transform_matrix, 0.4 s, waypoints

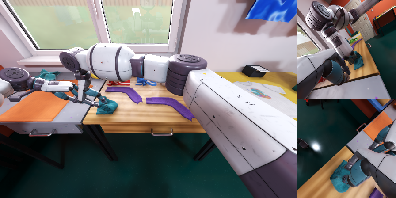R 675 271 819, 13 -55 -82, -20 80 -57, 5, tips 21 40 154, 30 66 155, 6 65 154. L 691 401 826, 12 -34 -93, -29 88 -36, 0, tips 19 -52 152, 30 -65 155, 6 -65 154. Base. Head 0 42. Camera 265 0 1223, 74 0 -67, 0 -100 0
right matrix: -0.971 -0.198 0.132 0.675 -0.238 0.797 -0.555 0.271 0.004 -0.570 -0.821 0.819; gripper: 0.005; thumb: 0.021 0.040 0.154; index: 0.030 0.066 0.155; middle: 0.006 0.065 0.154
left matrix: -0.949 -0.293 0.120 0.691 -0.317 0.885 -0.342 0.401 -0.006 -0.363 -0.932 0.826; gripper: 0.000; thumb: 0.019 -0.052 0.152; index: 0.030 -0.065 0.155; middle: 0.006 -0.065 0.154
base: 0.000 0.000 0.000
head: 0.001 0.732

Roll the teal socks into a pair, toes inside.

right matrix: -0.969 -0.210 0.130 0.673 -0.246 0.805 -0.539 0.276 0.009 -0.555 -0.832 0.813; gripper: 0.000; thumb: 0.023 0.063 0.147; index: 0.029 0.052 0.150; middle: 0.006 0.059 0.151
left matrix: -0.949 -0.293 0.120 0.691 -0.317 0.885 -0.343 0.401 -0.006 -0.363 -0.932 0.826; thumb: 0.020 -0.053 0.152; index: 0.030 -0.063 0.154; middle: 0.006 -0.065 0.155
